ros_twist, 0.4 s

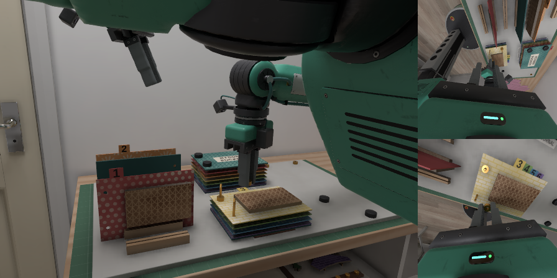R 405 76 969, -1 0 -100, 51 -86 -1, 16. L 437 265 1176, -15 -34 -93, 92 -40 0, 28. Base. Camera -116 355 1211, 91 -33 -26, -34 -94 2

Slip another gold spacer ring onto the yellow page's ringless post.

right_twist: {linear: {x: -0.038, y: 0.051, z: -0.028}, angular: {x: 0.00, y: 0.00, z: 0.00}}
right_gripper: {position: 0.012}
left_twist: {linear: {x: 0.000, y: 0.000, z: 0.000}, angular: {x: 0.00, y: 0.00, z: 0.00}}
left_gripper: {position: 0.028}
cmd_vel: {linear: {x: 0.000, y: 0.000}, angular: {z: 0.000}}
